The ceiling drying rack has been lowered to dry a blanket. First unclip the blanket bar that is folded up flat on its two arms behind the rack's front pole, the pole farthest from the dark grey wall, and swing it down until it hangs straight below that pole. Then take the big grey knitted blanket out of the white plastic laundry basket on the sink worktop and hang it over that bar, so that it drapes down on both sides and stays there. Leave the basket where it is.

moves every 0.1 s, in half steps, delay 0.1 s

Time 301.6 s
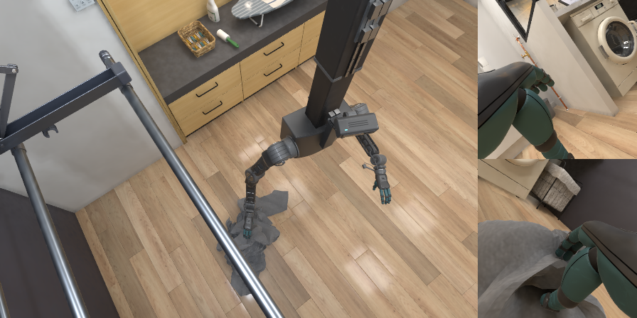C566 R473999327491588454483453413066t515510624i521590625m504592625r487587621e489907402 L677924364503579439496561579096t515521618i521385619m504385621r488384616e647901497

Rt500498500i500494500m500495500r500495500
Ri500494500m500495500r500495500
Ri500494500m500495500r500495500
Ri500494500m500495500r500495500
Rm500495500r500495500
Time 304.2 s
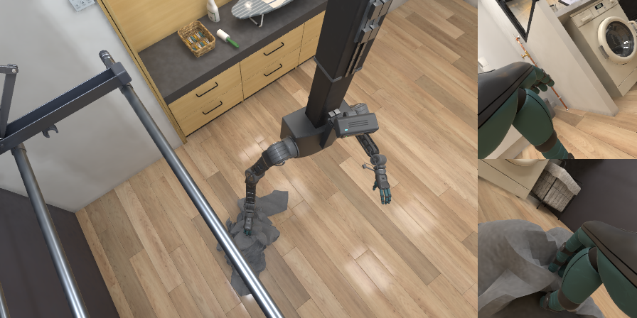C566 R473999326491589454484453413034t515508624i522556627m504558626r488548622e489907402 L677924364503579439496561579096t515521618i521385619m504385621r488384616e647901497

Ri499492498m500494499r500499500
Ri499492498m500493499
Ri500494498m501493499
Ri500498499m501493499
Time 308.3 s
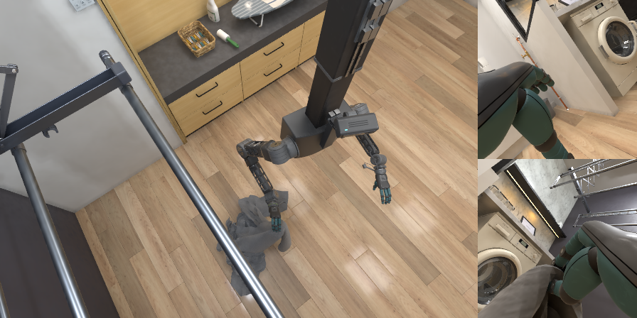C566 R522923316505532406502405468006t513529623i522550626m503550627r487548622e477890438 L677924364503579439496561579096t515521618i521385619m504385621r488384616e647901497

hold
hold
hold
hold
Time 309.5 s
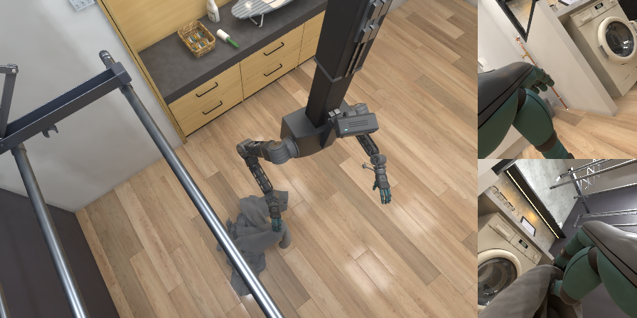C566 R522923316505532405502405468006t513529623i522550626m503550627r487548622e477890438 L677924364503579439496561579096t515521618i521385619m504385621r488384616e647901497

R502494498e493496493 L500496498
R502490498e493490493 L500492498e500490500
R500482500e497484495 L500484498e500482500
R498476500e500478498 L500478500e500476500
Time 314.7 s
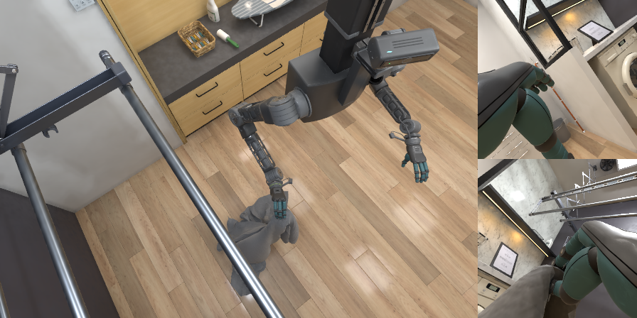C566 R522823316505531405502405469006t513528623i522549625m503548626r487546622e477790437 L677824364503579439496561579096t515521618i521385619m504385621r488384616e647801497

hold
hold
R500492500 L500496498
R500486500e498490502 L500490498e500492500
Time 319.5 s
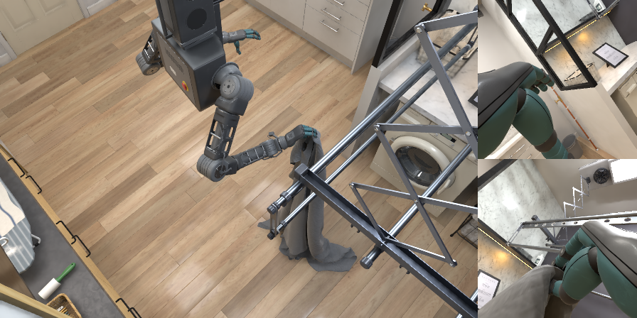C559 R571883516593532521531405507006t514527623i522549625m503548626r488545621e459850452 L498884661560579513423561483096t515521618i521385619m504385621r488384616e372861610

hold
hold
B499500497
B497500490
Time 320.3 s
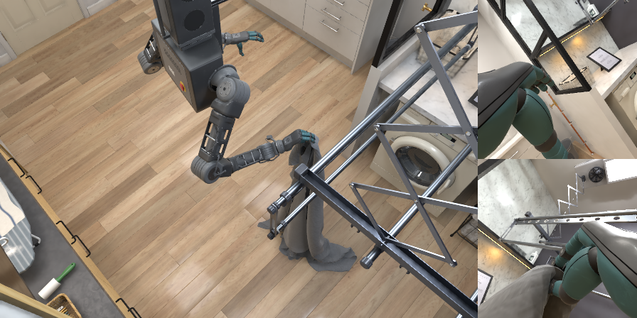C559 R567883507594532515531405505006t514527623i522549625m503547626r488545621e453850450 L503884656561579510422561488096t515521618i521385619m504385621r488384616e373861612

B485496446
B483496439
B481494432
B480492427
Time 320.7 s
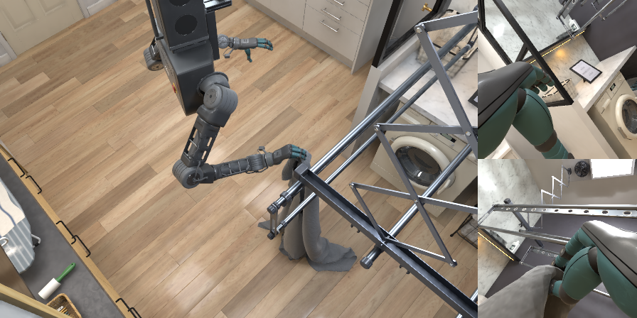C559 R555883483595532500532405500007t514526623i522549625m504547626r488545621e434849445 L515884641561579500421561500096t515521618i521385619m504385621r488384616e379861617

Rt507544479 B478491422
B477490418
R498494499 B477487415
B478485413
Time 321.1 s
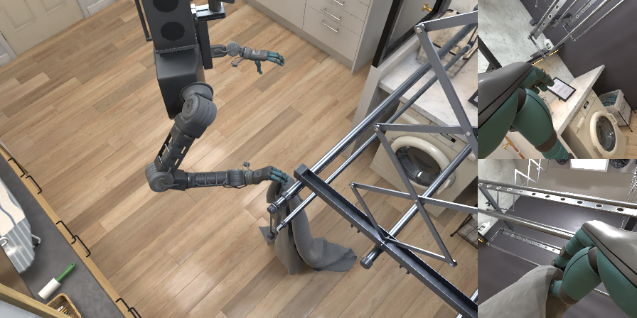C559 R531883451593532479531405493007t514526624i522548625m504547626r488545621e406849441 L528884614560579486423561518096t515521618i521385619m504385621r488384616e390861622

B478484413
Rr501497498 B479483413
Ri496474485 B481481414
B483481416
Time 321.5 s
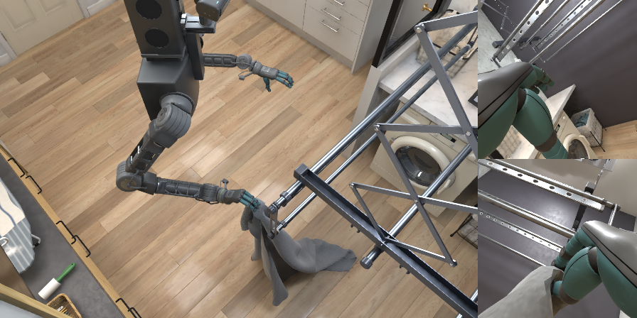C559 R499883421585532457528405486007t514525624i521547625m504547626r488544620e375849442 L536884579554579472430561536096t515521618i521385619m504385621r488384616e404861621

B484481419
Rt507546478 B486481424
B489482429
B491484435
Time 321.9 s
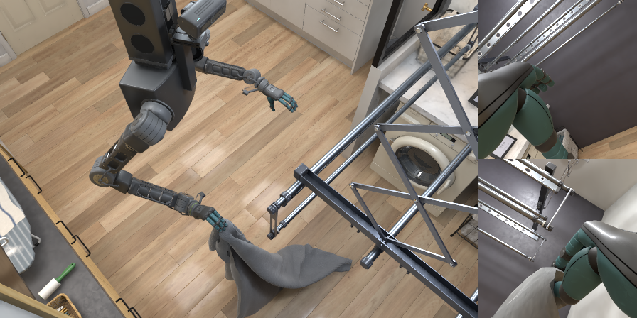C559 R466883399573532439524405480007t513525624i521546624m504547626r488544620e349849448 L537884545547579461440561551096t515521618i521385619m504385621r488384616e418861615

B492486441
B494487449
B496489457
B497491466
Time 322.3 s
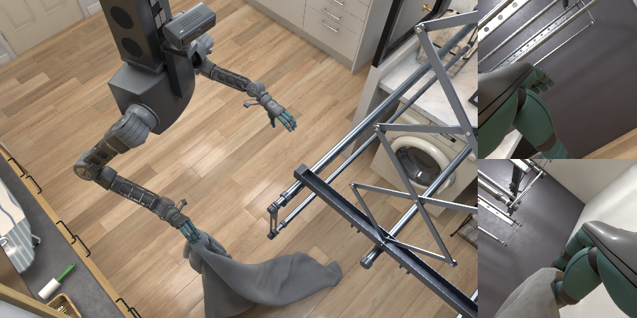C559 R441883388562532428521405476007t512525624i521546624m504547626r488544620e333849455 L535884520540579454449561560096t515521618i521385619m504385621r488384616e429861609

B498494475
B499496484
hold
hold
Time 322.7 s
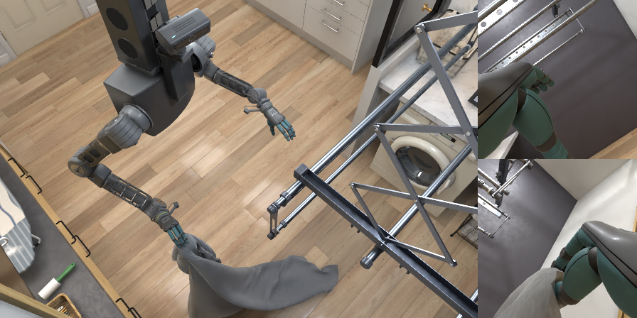C559 R431883384557531424519405475007t512525624i521546624m504547626r488544620e326849460 L533884511537579451453561563096t515521618i521385619m504385621r488384616e434861605

hold
hold
hold
hold
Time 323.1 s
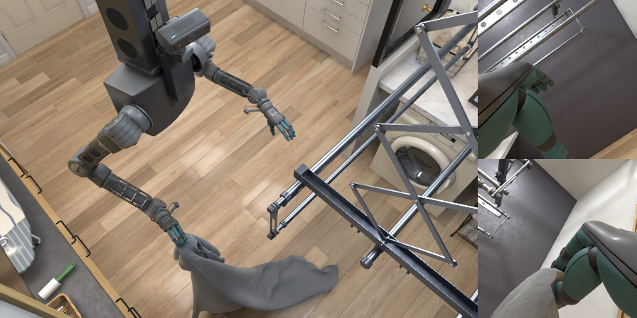C559 R431883384557531424519405475007t512525624i521546624m504547626r488544620e326849460 L533884510537579451453561563096t515521618i521385619m504385621r488384616e434861605

hold
hold
hold
hold
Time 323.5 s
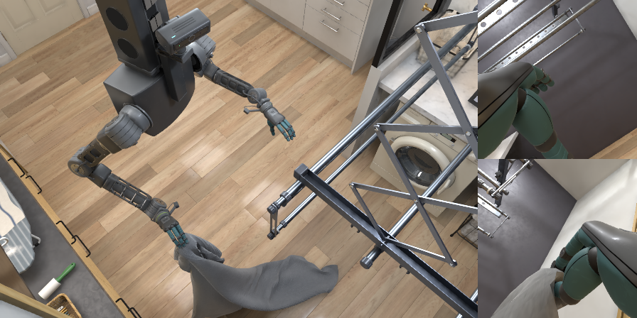C559 R431883384557531424519405475007t512525624i521546624m504547626r488544620e326850460 L533884510537579451453561563096t515521618i521385619m504385621r488384616e434861605

hold
hold
hold
hold
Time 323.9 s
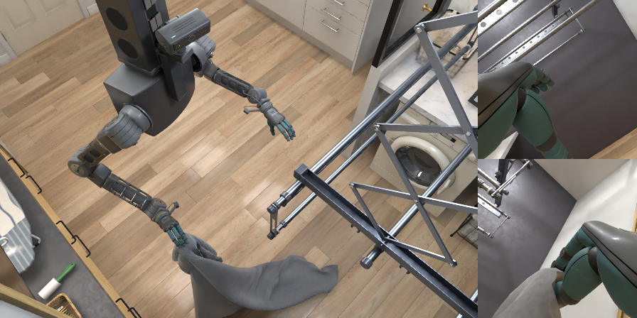C559 R431883384557531424519405475007t512525624i521546624m504547626r488544620e326849460 L533884510537579451453561563096t515521618i521385619m504385621r488384616e434861605

hold
hold
hold
hold
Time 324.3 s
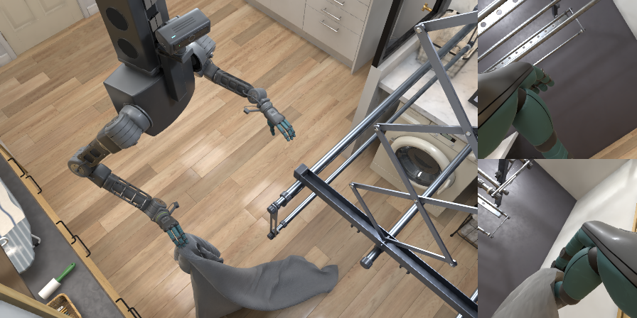C559 R431883384557531424519405475007t512525624i521546624m504547626r488544620e326849460 L533884510537579451453561563096t515521618i521385619m504385621r488384616e434861605

hold
hold
hold
hold
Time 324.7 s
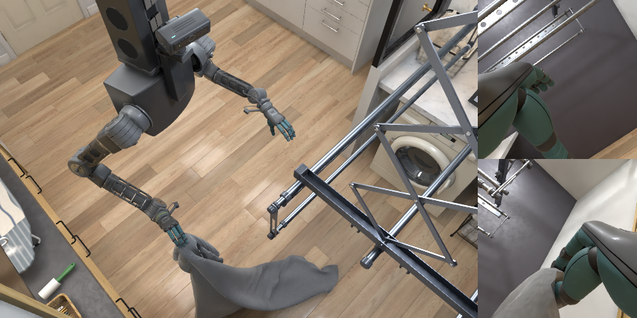C559 R431883384557531424519405475007t512525624i521546624m504547626r488544620e326849460 L533884510537579451453561563096t515521618i521385619m504385621r488384616e434861605

hold
hold
hold
hold
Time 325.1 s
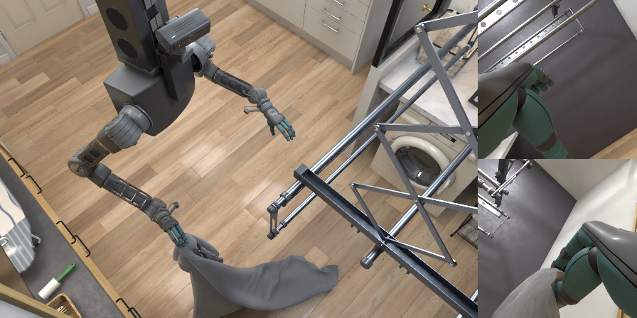C559 R431883384557531424519405475007t512525624i521546624m504547626r488544620e326849460 L533884510537579451453561563096t515521618i521385619m504385621r488384616e434861605

hold
hold
hold
hold
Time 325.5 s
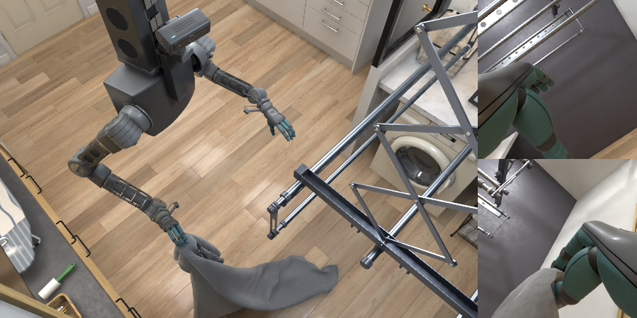C559 R431883384557531424519405475007t512525624i521546624m504547626r488544620e326849460 L533884510537579451453561563096t515521618i521385619m504385621r488384616e434861605

hold
hold
hold
hold
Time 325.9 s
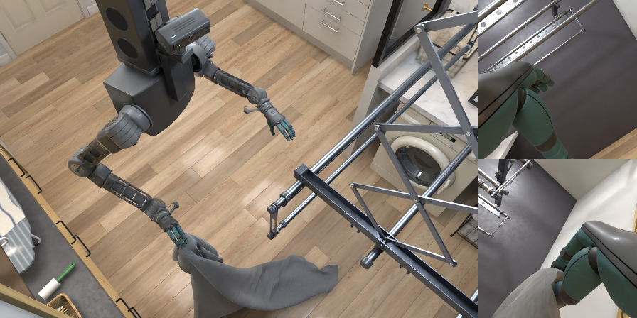C559 R431883384557531424519405475007t512525624i521546624m504547626r488544620e326849460 L533884510537579451453561563096t515521618i521385619m504385621r488384616e434861605

hold
hold
hold
hold
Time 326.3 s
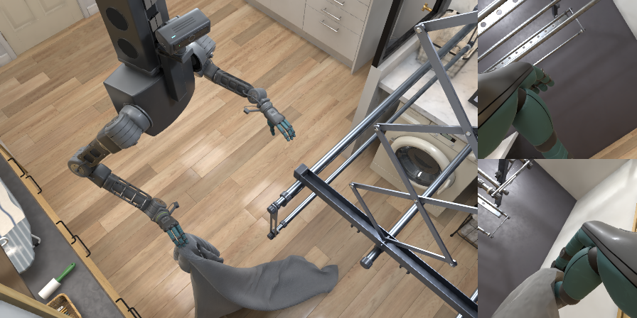C559 R431883384557531424519405475007t512525624i521546624m504547626r488544620e326849460 L533884510537579451453561563096t515521618i521385619m504385621r488384616e434861605

hold
hold
L499498496498500499500
L501492492494500500500
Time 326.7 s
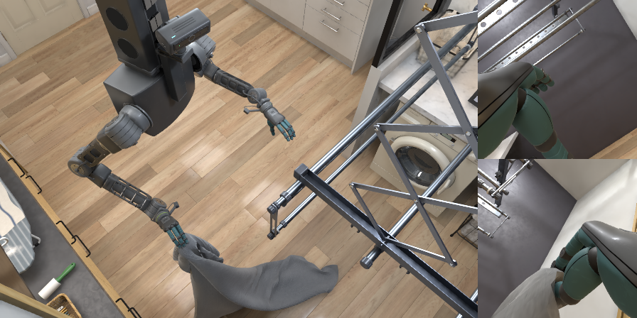C559 R431883384557531424519405475007t512525624i521546624m504547626r488544620e326849460 L533884510537579451453561563096t515521618i521385619m504385621r488384616e434861605

L501482485490500499500
L501472479484500498500e498506489
L499462472480498497500
L501452468473498497500
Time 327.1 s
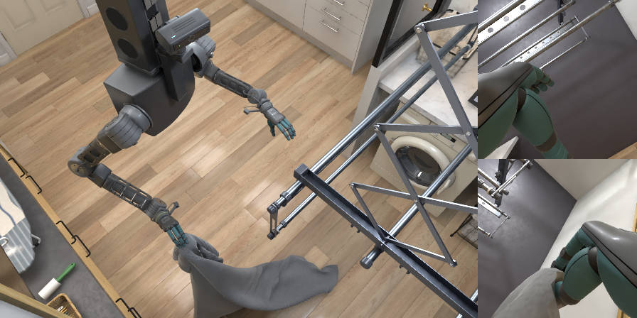C559 R431883384557531424519405475007t512525624i521546624m504547626r488544620e326849460 L533879507537574444453567558096t515521618i521385619m504385621r488384616e435861604

L503442467469496498500e502510484
R500494500 L506436470465494498500e499512478
L506432470461492501500e497514473
L511428474459490502500e500512475
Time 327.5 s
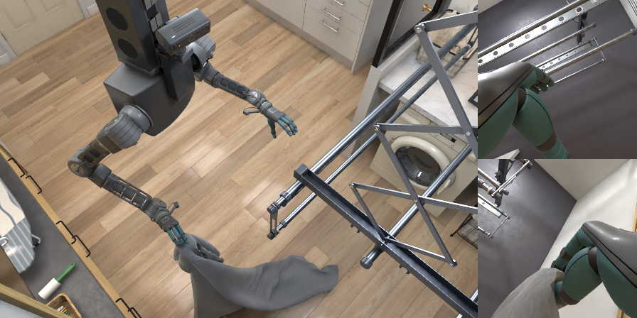C559 R431883384557531424519405475007t512525624i521546624m504547626r488544620e326850460 L534869501540562433453577543096t515521618i521385619m504385621r488384616e434864600

L514428477458488504500e502514471
L517430483458486506500e501514468
L519434488458484511500e501514466
L520440490459484515500e498514463
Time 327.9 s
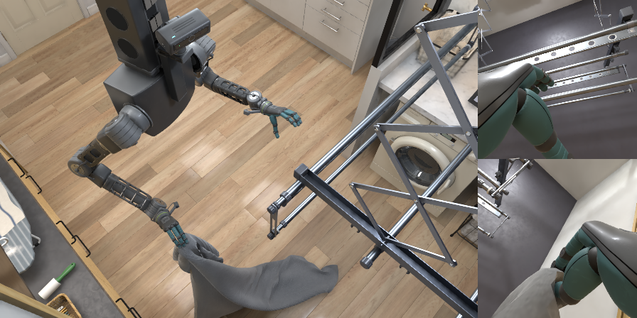C559 R431883384557531424519405475007t512525624i521546624m504547626r488544620e326850460 L537852497546539420448584511096t515521618i521385619m504385621r488384616e434866595

L522448493462484518500
L520460492464486523500e499514460
L519470490467488527500e499512460
L514480484470492530500e499512460
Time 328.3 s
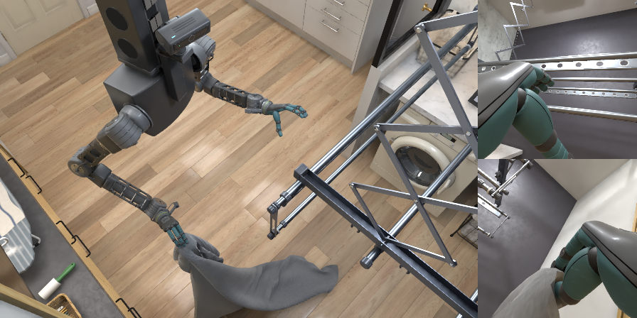C559 R431883384557531424519405475007t512525624i521546624m504547626r488544620e326850460 L542842495550524417436575484096t515521618i521385619m504385621r488384616e435869588

L510484478474496531500e501510462
L503492473476500532500e502508465
L496494469480504531500e501508466
L491498465483508530500e502506469
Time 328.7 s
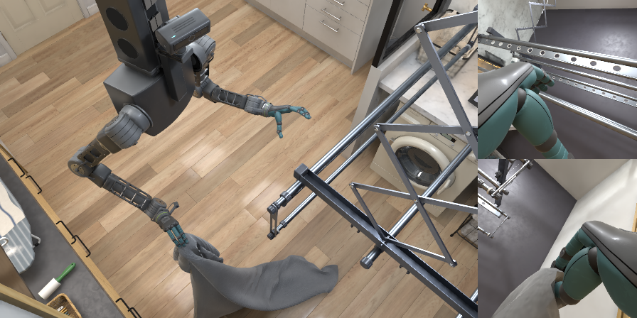C559 R431883384557531424519405475007t512525624i521546624m504547626r488544620e326849460 L543839491547520414424558471096t515521618i521385619m504385621r488384616e435871580

L488498462486512527500e502506471
L484496461488514523500e503504473
L480496461490514522500e502504477
L478494465491514518500e502502482
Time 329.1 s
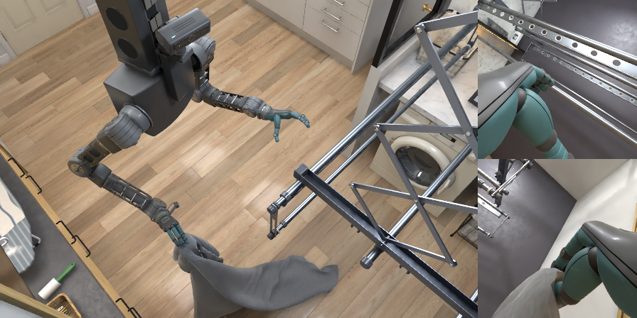C559 R431883384557531424519405475007t512525624i521546624m504547626r488544620e326850460 L540838484537519409412539472096t515521618i521385619m504385621r488384616e436872574

L481494470493514514500e503502484
L483494475494512511500e502502488
L488494481497508508500e503502491
L492496487499506504500e502500494
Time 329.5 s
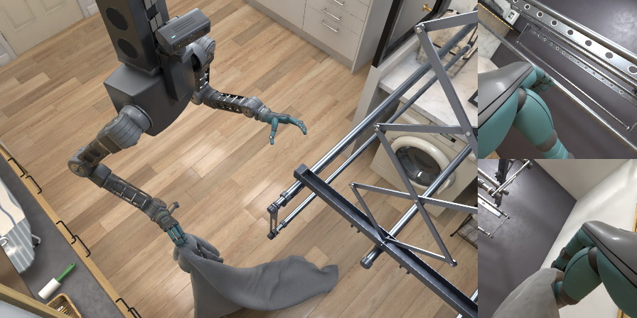C559 R431883384557531424519405475007t512525624i521546624m504547626r488544620e326850460 L536837477525518405406527480096t515521618i521385619m504385621r488384616e436873570

Le501500498
hold
hold
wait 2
L501498498
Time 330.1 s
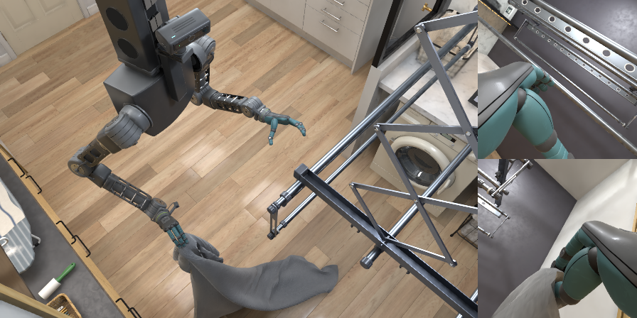C559 R431883384557531424519405475007t512525624i521546624m504547626r488544620e326849460 L535837476523518404405526482096t515521618i521385619m504385621r488384616e436873570

hold
hold
hold
hold
hold
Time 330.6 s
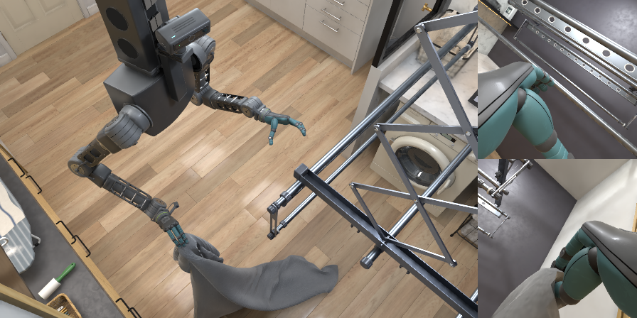C559 R431883384557531424519405475007t512525624i521546624m504547626r488544620e326849460 L535837476523518404405526482096t515521618i521385619m504385621r488384616e436873569

hold
hold
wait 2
Re492492474
Re486484444
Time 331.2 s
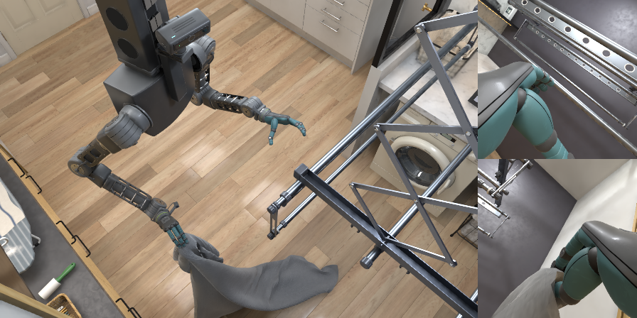C559 R431883384557531424519405475007t512525624i521546624m504547626r488544620e326849460 L535837476523518404405526482096t515521618i521385619m504385621r488384616e436873569

Re484478426
Re487478421
Re492476421
Re498476421
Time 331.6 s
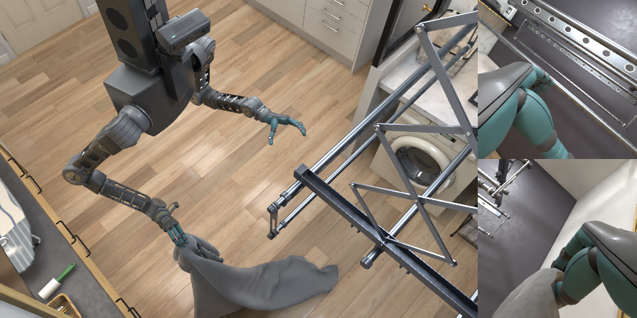C559 R431883385557531424519405475007t512525624i521546624m504547626r488544620e323846447 L535837476523518404405526482096t515521618i521385619m504385621r488384616e436873570

Re503474420
Re509474420
Re515474422
Re518474424
